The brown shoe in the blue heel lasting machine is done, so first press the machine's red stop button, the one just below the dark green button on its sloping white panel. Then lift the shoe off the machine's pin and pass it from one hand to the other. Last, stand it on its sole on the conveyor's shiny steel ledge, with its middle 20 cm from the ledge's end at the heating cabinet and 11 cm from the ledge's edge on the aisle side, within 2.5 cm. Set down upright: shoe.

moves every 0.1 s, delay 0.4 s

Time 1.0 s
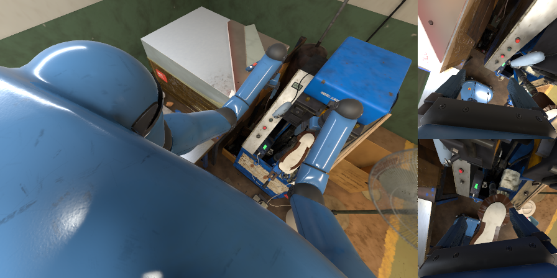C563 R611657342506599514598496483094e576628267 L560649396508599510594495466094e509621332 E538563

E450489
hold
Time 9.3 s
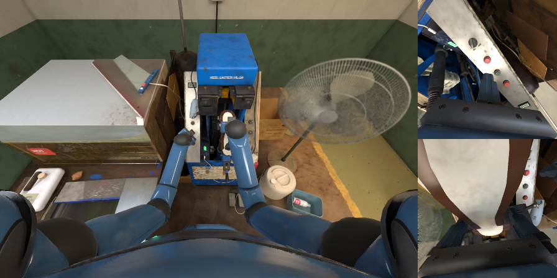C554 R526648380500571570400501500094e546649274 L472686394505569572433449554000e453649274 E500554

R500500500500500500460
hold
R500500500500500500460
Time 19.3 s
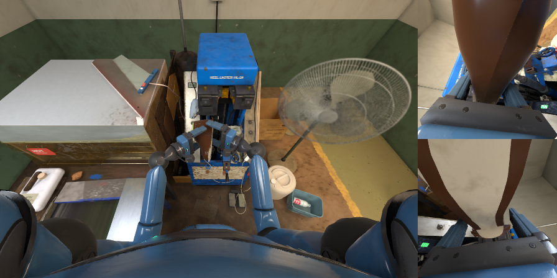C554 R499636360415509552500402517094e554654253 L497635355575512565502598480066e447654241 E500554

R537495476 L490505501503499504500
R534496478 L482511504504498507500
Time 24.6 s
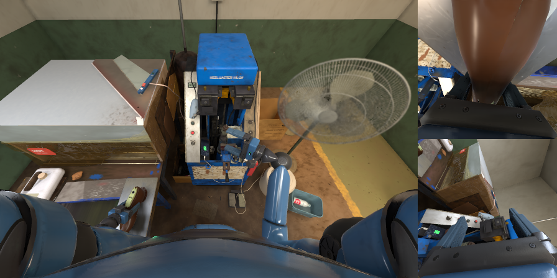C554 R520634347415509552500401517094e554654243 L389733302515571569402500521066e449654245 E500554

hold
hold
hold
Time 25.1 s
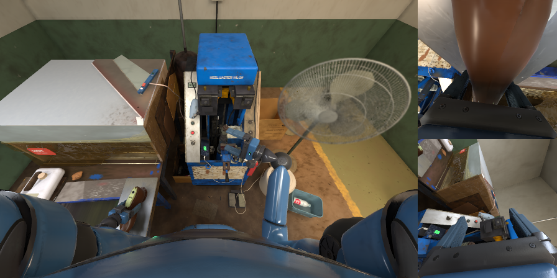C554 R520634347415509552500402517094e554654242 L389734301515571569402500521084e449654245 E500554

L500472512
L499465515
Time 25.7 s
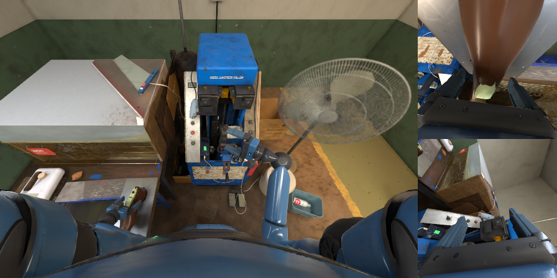C554 R520633347415509552500401517094e554654242 L389725305515571569402500521094e451654244 E500554

L500470513
L500475510
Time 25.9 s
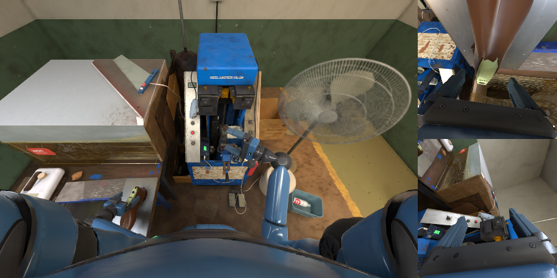C554 R520634347415509552500401517094e554654242 L389714310514571569402500521094e454654243 E500554

L500483507
L500492503
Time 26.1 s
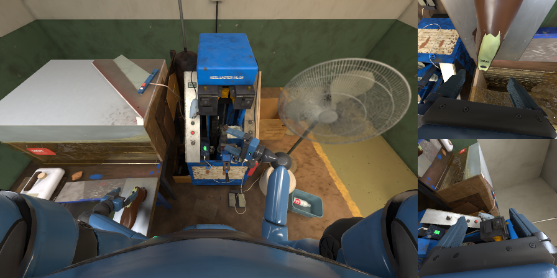C554 R520634347415509552500401517094e554654242 L389707312514571569402500521094e454654242 E500554

hold
hold
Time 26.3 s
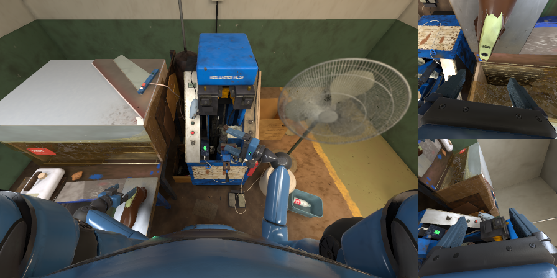C554 R520634347415509552500401517094e554654242 L389701315515571569402500521094e454654242 E500554

hold
hold
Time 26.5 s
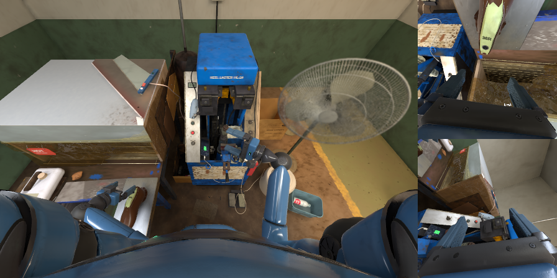C554 R520634347415509552500402517094e554654242 L389698316515571569402500521094e453654242 E500554

hold
hold
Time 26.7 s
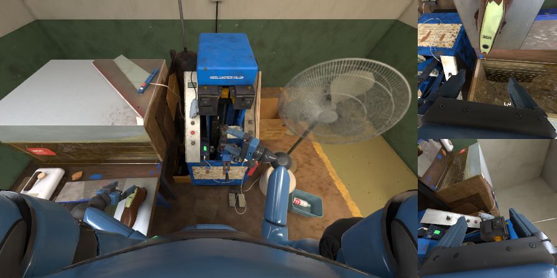C554 R520634347415509552500402517094e554654242 L389698316515571569402500521094e453654242 E500554

hold
L500500500
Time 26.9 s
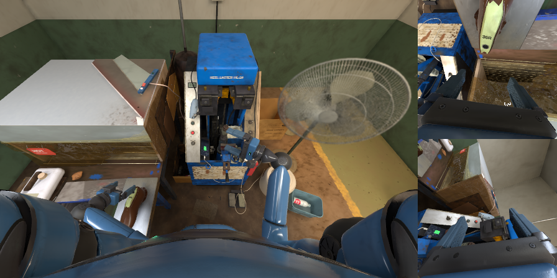C554 R520634347415509552500401517094e554654242 L389698316515571569402500521094e453654242 E500554

hold
hold
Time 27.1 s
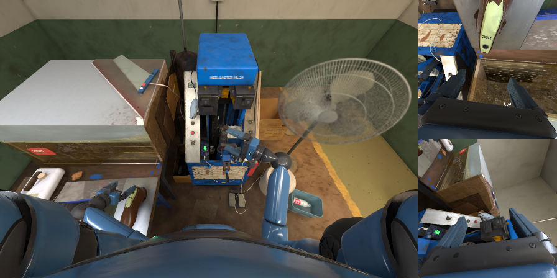C554 R520634347415509552500402517094e554654242 L389698316515571569402500521094e453654242 E500554

hold
hold
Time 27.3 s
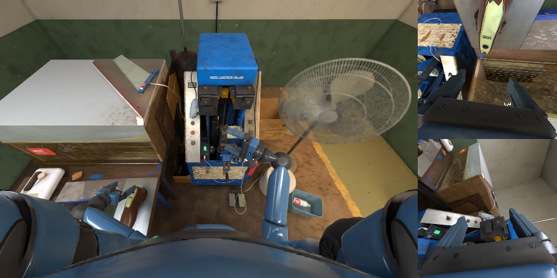C554 R520634347415509552500402517094e554654242 L389698316515571569402500521094e453654242 E500554

done
